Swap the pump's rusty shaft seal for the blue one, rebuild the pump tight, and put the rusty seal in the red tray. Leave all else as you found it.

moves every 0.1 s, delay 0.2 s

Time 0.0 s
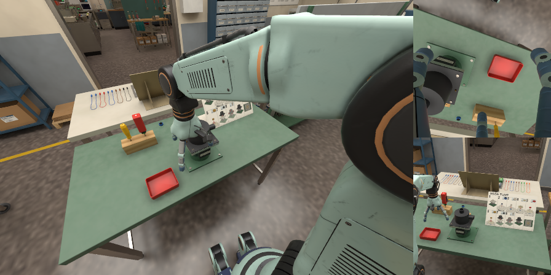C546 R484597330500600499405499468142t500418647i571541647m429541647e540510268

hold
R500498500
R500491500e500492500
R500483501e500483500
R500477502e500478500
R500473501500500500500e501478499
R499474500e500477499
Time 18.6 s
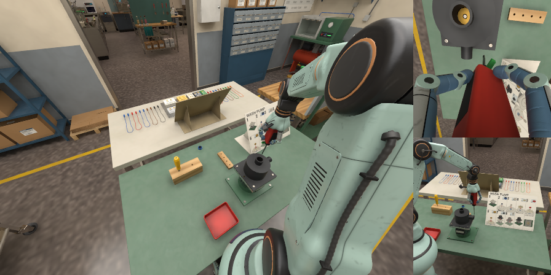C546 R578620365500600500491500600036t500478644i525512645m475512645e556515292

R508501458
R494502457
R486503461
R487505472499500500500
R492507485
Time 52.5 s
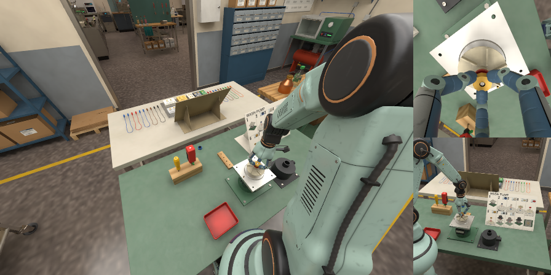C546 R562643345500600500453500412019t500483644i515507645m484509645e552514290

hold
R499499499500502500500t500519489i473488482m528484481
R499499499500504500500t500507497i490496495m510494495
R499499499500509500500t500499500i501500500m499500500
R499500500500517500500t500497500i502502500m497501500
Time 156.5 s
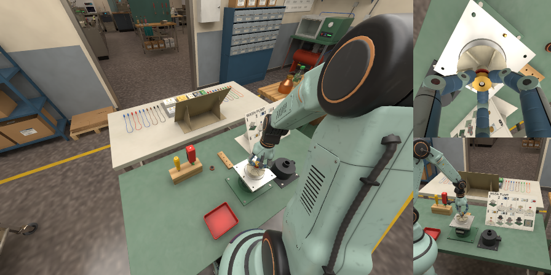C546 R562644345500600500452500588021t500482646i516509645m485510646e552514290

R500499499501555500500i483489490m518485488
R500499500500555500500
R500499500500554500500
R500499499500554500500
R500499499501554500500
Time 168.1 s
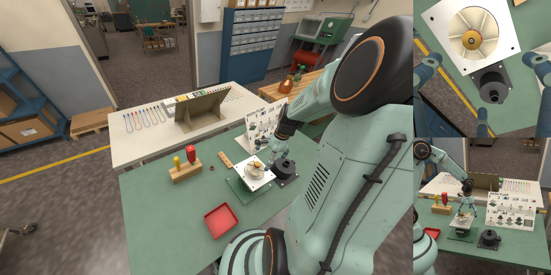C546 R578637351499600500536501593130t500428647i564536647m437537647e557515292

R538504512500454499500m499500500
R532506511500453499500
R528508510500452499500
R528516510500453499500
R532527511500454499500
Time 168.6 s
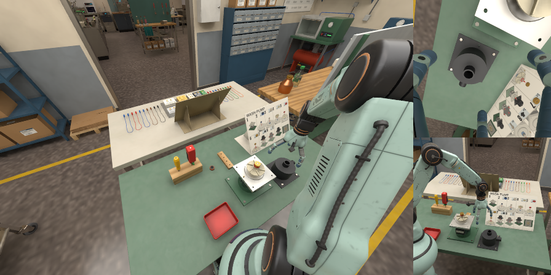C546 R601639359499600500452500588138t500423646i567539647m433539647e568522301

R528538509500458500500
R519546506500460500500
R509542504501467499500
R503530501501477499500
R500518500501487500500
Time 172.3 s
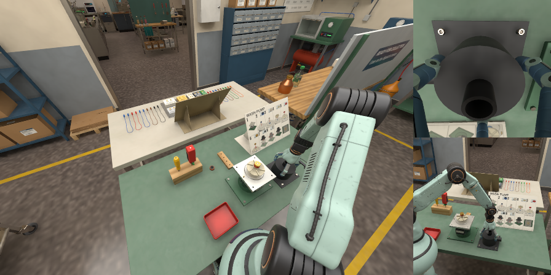C546 R616680365500600500400500501106t500436647i551529647m448531647e586549322

R500488500
R500476500
R500464500
R500452500
R500442500
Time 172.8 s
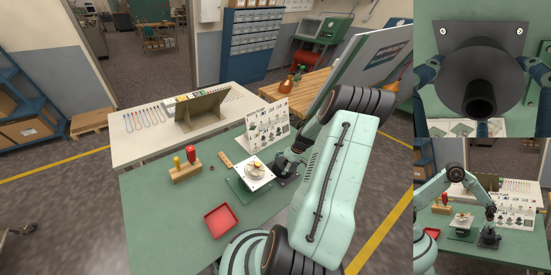C546 R616675365500600500400500501106t500436647i551529647m448531647e585545320

R498437499
R494437497500500500500
R486439495
R475445492
R462454488
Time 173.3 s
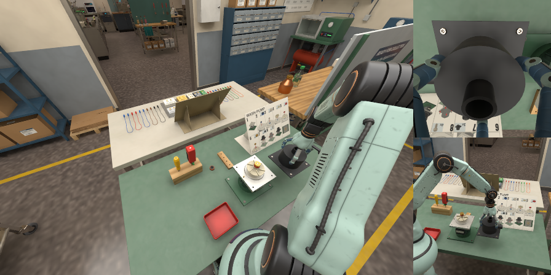C546 R615645364500600500400500501106t500436647i551529647m448531647e577529307

R452465484
R445475482
R441483481
R441488481i460479491
R441489480
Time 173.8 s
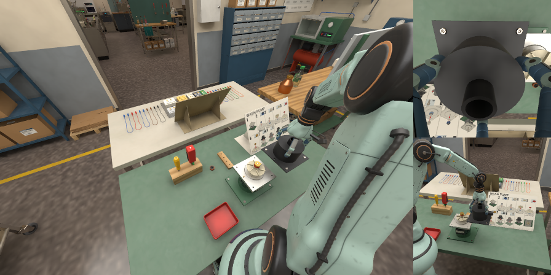C546 R594623357500600500400500501106t500436647i551529647m448531647e561515290

R447496482
R455508485500500501500
R471521491
R487529497
R497533500
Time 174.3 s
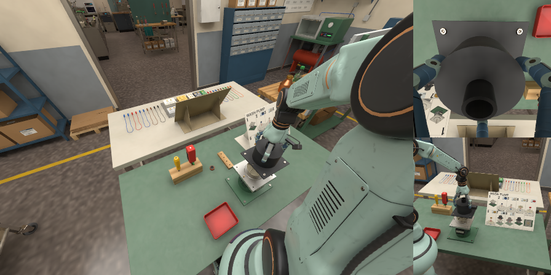C546 R565621347501600500400501501106t500436647i551529647m448531647e550510277

R500531500
R500526500
R500519500
R500512499
hold
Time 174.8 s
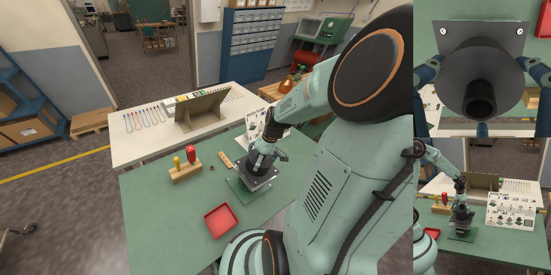C546 R562637346500600500400500501106t500436647i551529647m448531647e551513286

hold
hold
hold
hold
R499501500500499500500
R498503499
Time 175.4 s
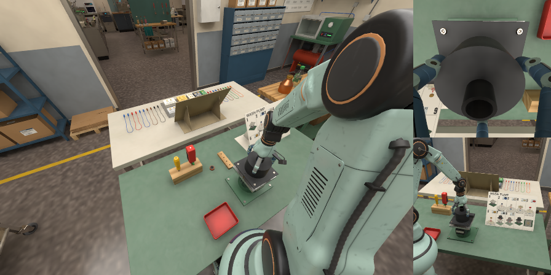C546 R562641346500600500400500501106t500436647i551529647m448531647e551514288

R498504499499499500500
R499504499
R500504500
R500504500
R500505500
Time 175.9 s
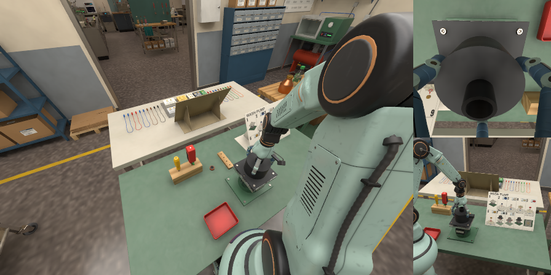C546 R562643345500600499400500500106t500436647i551529647m448531647e551514290

R500505500
R500504500
R500503499
R500502499i460479491m541477491
hold
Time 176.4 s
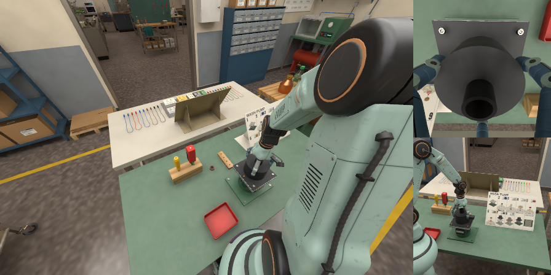C546 R562645346500600499400500500106t500436647i551529647m448531647e552515292

R500499500
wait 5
R500500500t500516501i477488498m524487499
Rt500501500i498499500m502499500
Rt500498500i502501500m498501500
Rt500496500i503502500m497502500
Rt500492499i508505500m493504500
Rt500490499i512507500m489506500
Rt500494500i509505500m492504500
Rt500499500
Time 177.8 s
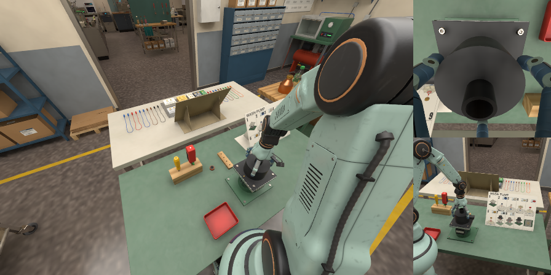C546 R562645345500600499400500500116t500431647i555532647m444533647e552515292

Rm500499500
hold
R500496500
R500487500
R500476499
R500467499501500500500
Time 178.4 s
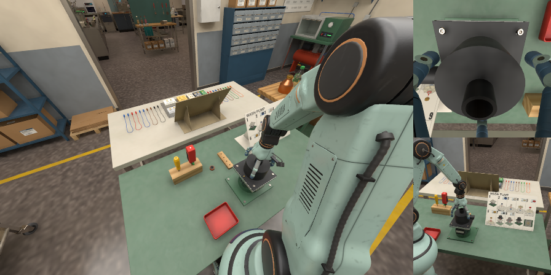C546 R562645345500600499400500500131t500426646i564537647m436537647e552515292

R500466500
R500473500
R500484500
R500493501
hold
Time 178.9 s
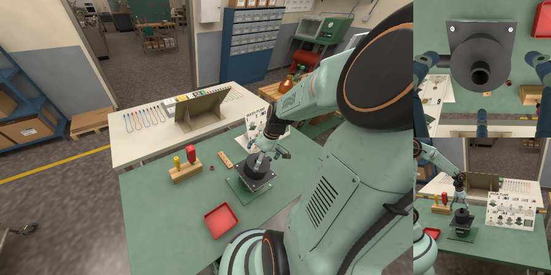C546 R562630345500600500400500500131t500426646i564537647m436536647e550511281

hold
hold
R492495502500498500500t500511500i492495499m509495499
R481490505500495500500t500512500i491494499
R464494509500493500500t500510500i491494500m510495500
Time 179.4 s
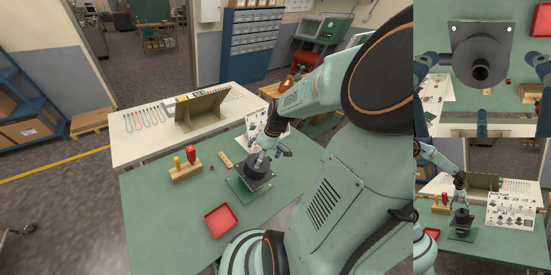C546 R561628345500600500400500499130t500427646i563537647m437536647e550510279

R450500513500492500500t500505500i490494500m511494500
R441503515500490500500t500504500i489494500m511494500
R439504515500490501500t500505500i490494500m510494500
R439504516500490501500t500507500i491495500m504497500
R439504516500490501500t500508500i495498500m504497500
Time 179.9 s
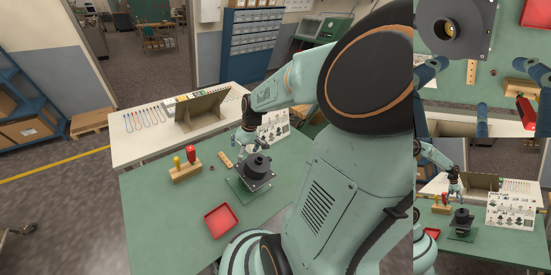C546 R537626351501600500401501484095t500441647i547527647m454527646e545511281

R438504516500490501500t500508500i496498500m504498500
R439504515501490501500t500508500
R439504515501490502500t500505500i489494499m511494499
R439504515500490502500t500503500i499499500m501499500
R441504515500491501500
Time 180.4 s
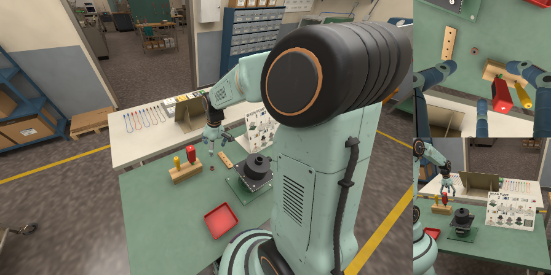C546 R505628359501600500406501466077t500452647i540523647m460523647e534516292

R446504514500492501500
R462508510500493501500
R480512505501495501500
R493509502
R498503501500499501500
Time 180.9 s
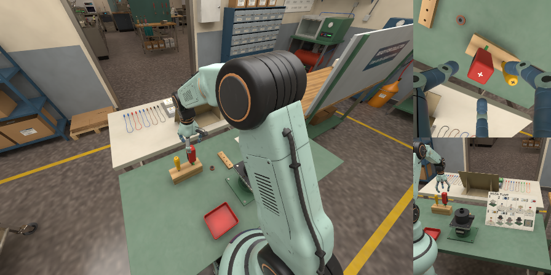C546 R479631365501600499412501452074t500454647i539522647m461522646e520526302

R500500500
hold
R501501500
R503510502500501500500
R505520504
R503531503500501500500
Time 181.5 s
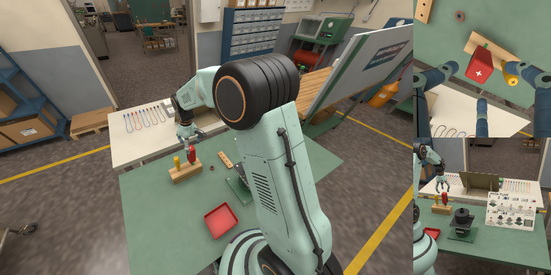C546 R478633365500600500413500451074t500454647i539522647m461522646e519527303

R501539501
R500542500
R500540500
R500532500
R500523500
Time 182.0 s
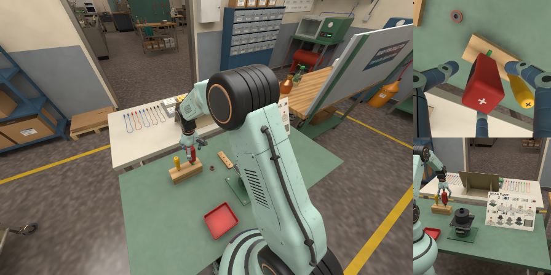C546 R479650367500600500412500452074t500454647i539522647m461522646e515534310

R500516499
R500511500
R500506500
hold
hold
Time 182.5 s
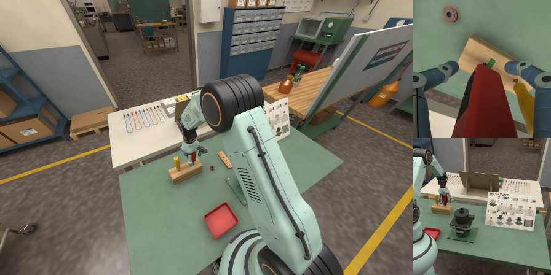C546 R479662366500600500412500452074t500454647i539522647m461522646e512539314

hold
Rt500512500i490494500m510494500
hold
Rt500512500i489494500m510494500
Rt500512500i489494500m511494500
Ri493496500m508496500
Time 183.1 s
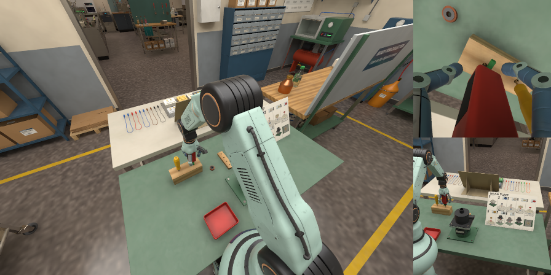C546 R479663367500600500412500452059t500463647i533519647m467519647e512539314

Rt500510496i487492494m514492494
Rt500521488i469482480m532482480
Rt500533477i455475461m546475461
Rt500535475i453475456m548475456
R501499500t500534477i453476458m547475458
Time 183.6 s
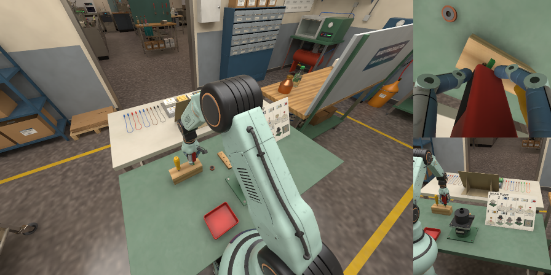C546 R479663366500600500412500452039t500476645i526513646m474513646e512540314

hold
Rt500533478m547476458
R501492500
R501481500
R500469500
R500459500
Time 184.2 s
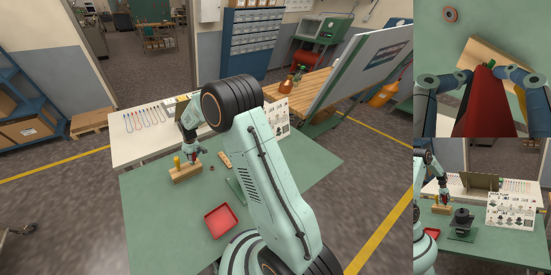C546 R479661366500600500412500452036t500478643i525512645m474512645e513539314

R500453500500504500500
R500450500500510500500
R500446500500517500500
R500441500500522500500i453478459m548477458
R505439498500523500500
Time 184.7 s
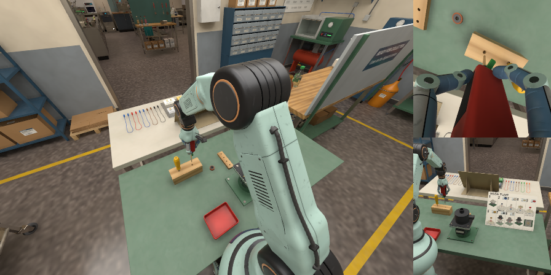C546 R479637367500600500408500461036t500478644i525511645m474512645e518529306

R513439495499523500500
R524448490499525500500
R536460485500529500500
R545474480500532500500
R551485478499534500500
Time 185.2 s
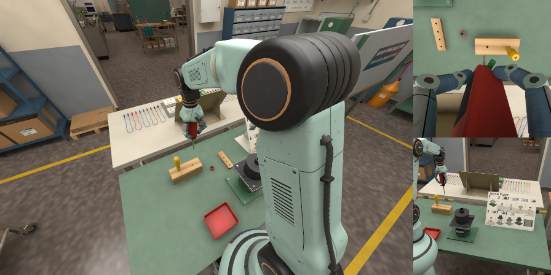C546 R486607363500600500400500506036t500478643i525512645m474513645e527519294

R554492477499533500500
R557495477500530499500
R559495475500527499500
R559495475499526499500
R558495475499528499500t500532478i452478458m548477457
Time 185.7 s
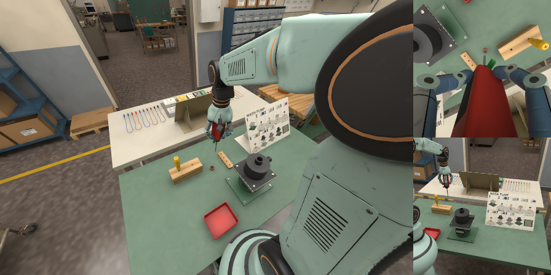C546 R515601352499600501420499560036t500478643i525512645m474513645e541510276

R559496475499532499500
R559498475500536499500
R558502475500540499500
R557508476499543499500
R554514477499544499500
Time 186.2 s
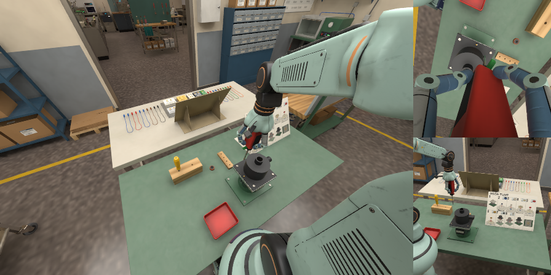C546 R546599339499600501468499595036t500478643i525512645m474513645e547507258

R551523479500541499500
R548532480500535499500
R543541482499530499500
R535549486499528499500
R527556489500527498500t500531479i452478457
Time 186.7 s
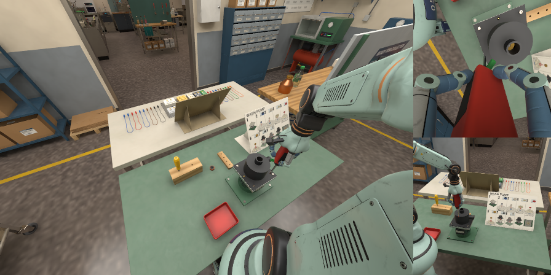C546 R574611328499600500539500592036t500478643i525512645m474513645e545507256

R519559492500526498500
R512559494500523499500
R507558496500521499500
R503549498501518499500
R500536499501513499500t500531480m549477456
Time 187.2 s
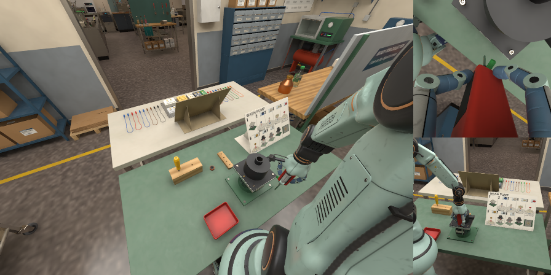C546 R585642323499600499577501564036t500478643i525512645m474513645e556510276

R499521499500508500500
hold
R500501500
R500500500501500499500
hold
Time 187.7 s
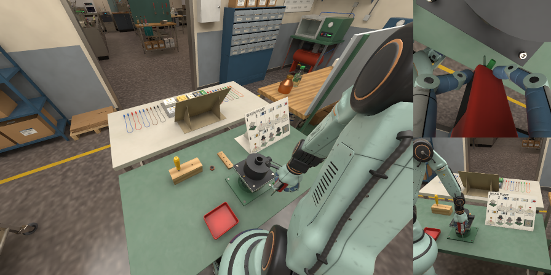C546 R585655323500600499587501549036t500478643i525512645m474513645e563515290

hold
R498499504
R496499509
R496499509
R497499507
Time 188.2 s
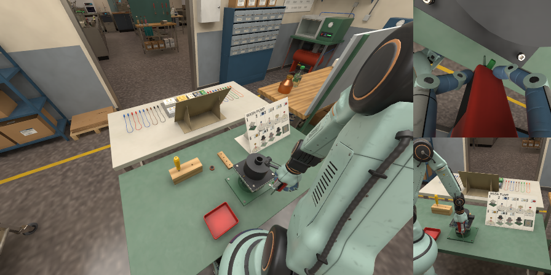C546 R585655324500600500587500549036t500478643i525512645m474513645e563516291

R497499506
R497499506
Rt500530481i452479456m549477455
R499498500
R503495493
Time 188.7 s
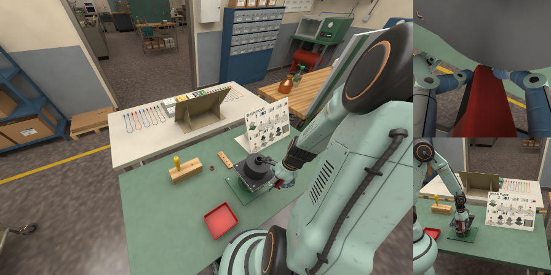C546 R583655328501600500587500549036t500478643i525512645m474513645e562516292

R507490488500496501500
R506476491500482500500
R502463496500466500500
R500457499499458500500
R500456502499456500500
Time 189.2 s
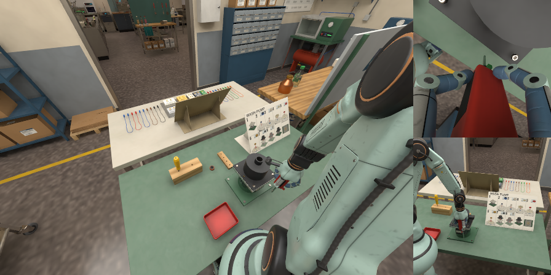C546 R585648324500600501576500565036t500478643i525512645m474512645e560513286

R501457510499456499500
R501460519499457499500m550478454
R500466526499458500500
R500474529500460501500
R501488523500469500500
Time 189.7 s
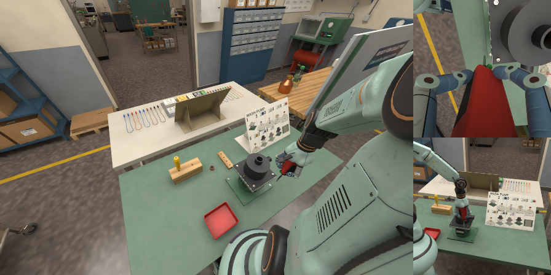C546 R585626330500600500505500600036t500478643i525512645m474513645e553508271

R501500513500479500500
R500504505500490500500
R500501501500497500500
Rt500529482i451479455
R500499500
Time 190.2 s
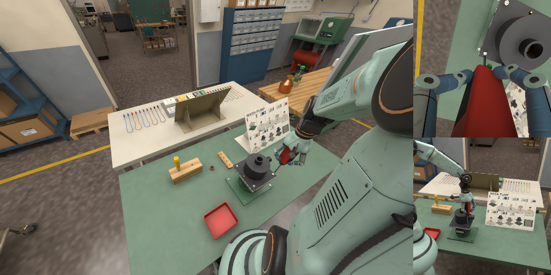C546 R585622338500600500464500593036t500478643i525512645m474513645e554509275

R499501500
R499508501
R498515501
R499518501
R499517500
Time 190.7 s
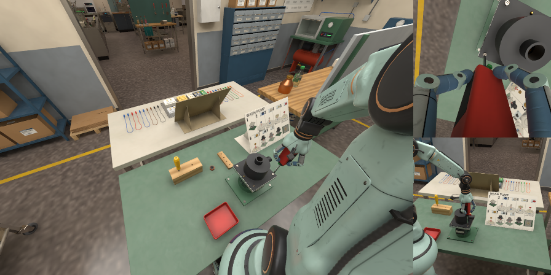C546 R585625338500600500464500593036t500478643i525512645m474513645e554510276

R500517499t500533477i454476459m547475459
hold
R500516501
hold
hold
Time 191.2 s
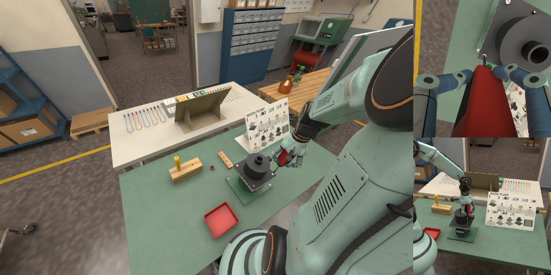C546 R585627339500600501464499593036t500477643i525511645m474512645e555510279

hold
hold
hold
R500516500
hold
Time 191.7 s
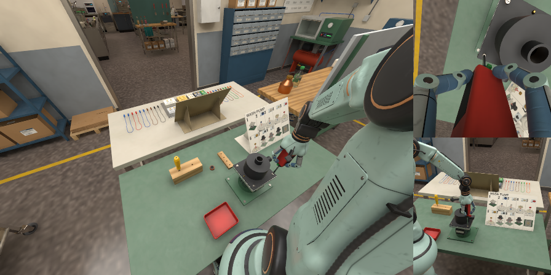C546 R585627339500600501464500593036t500477643i525511645m474512645e555510279

hold
hold
R500516500
hold
R500516500
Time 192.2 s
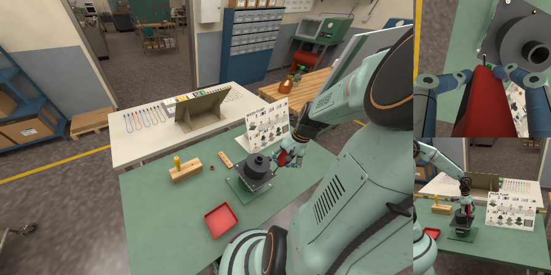C546 R585627339500600501464500593036t500477643i525511645m474512645e555510279

hold
hold
R500516500
hold
R500516500
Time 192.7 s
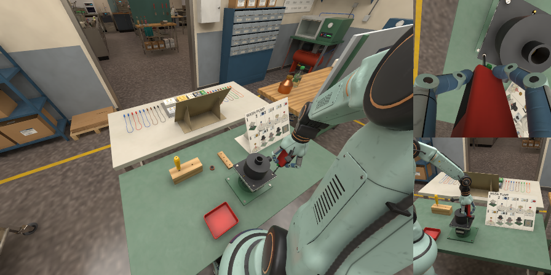C546 R585628339500600501464500593036t500477643i525511645m474512645e555510279

hold
R500516500
hold
R500516500
hold
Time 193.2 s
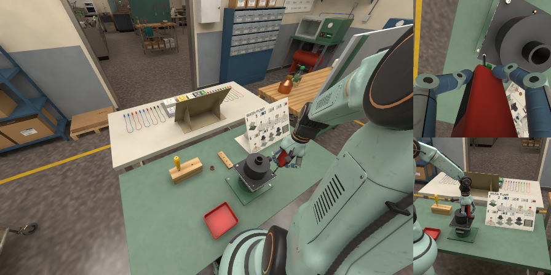C546 R585628339500600501464500593036t500477643i525511645m474512645e555510279

hold
R500517500
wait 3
R499516499
hold
hold
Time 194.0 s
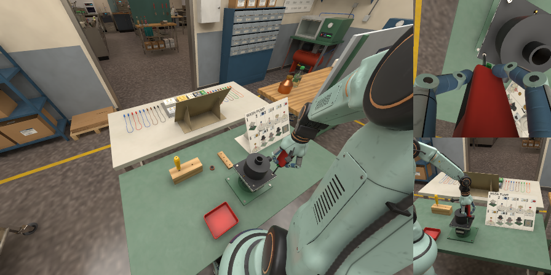C546 R585628339501600501462499593036t500477643i526509645m476513645e555510279

R500512500499498501500
R500507500499495501500
R500500500499497501500
R500493499
R499484498
R496477494
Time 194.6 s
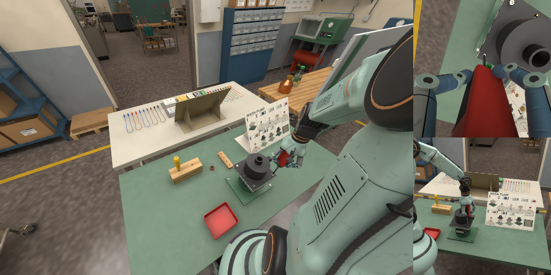C546 R585628339500600501458499591036t500477643i526510645m475513645e555510278

R487483483
R476492472
R467497470
R462499474
R459501481
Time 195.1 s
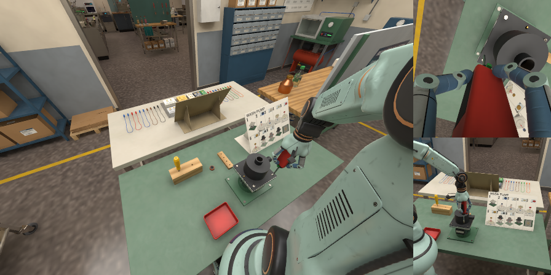C546 R579621332500600501458499591036t500477643i526510645m475513645e550508267

R460503488
R469504494
R480504497
R490502499
hold
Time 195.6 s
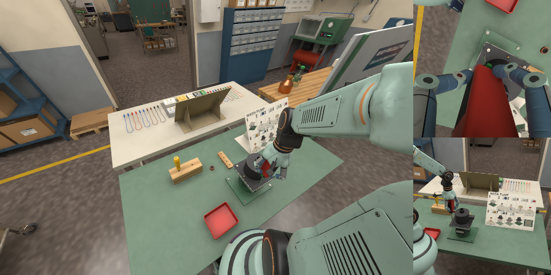C546 R560622322501600500458500591036t500477643i526510645m475513645e546507254

hold
hold
R500504500
R501513501
R501518502
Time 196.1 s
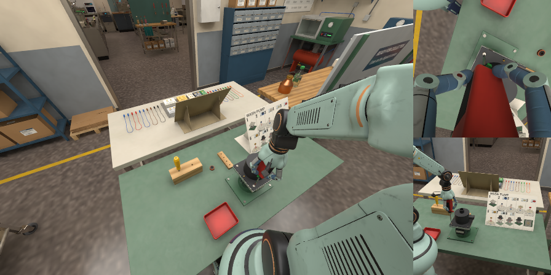C546 R557622322500600500458500591036t500477643i526510645m475513645e546507254

R501518502
R500519500
R500517500
R500515500
hold
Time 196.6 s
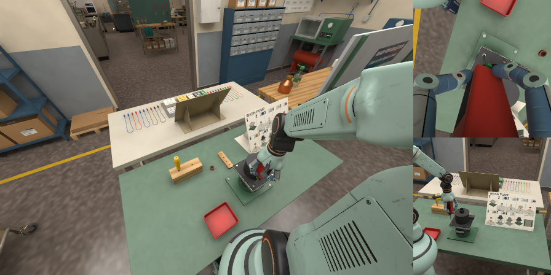C545 R557626323499600500458499591036t500477643i526509645m476512645e547507259

hold
hold
hold
hold
hold
